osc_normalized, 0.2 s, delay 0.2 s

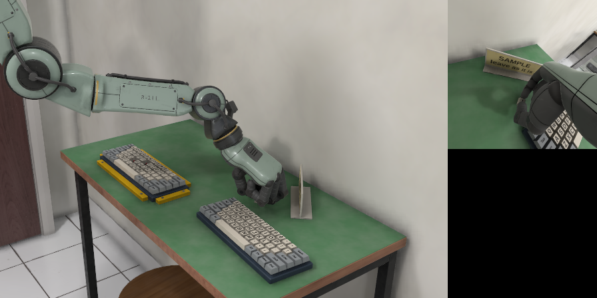R 667 97 14, 1 19 -98, 86 -50 -8, 2, tips 22 40 129, 24 69 130, 8 53 80, -13 49 71. Base. Camera 506 -1043 650, 6 91 -41, 100 -7 1

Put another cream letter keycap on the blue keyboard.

[-0.060, 0.040, 0.019, 0.007, -0.002, 0.230, 1.00, 0.000, 0.000, 0.000, 0.000, 0.000, 0.000, 0.000, 0.000, 0.000, 0.000, 0.000, 0.000, 0.000, 0.000, 0.000]
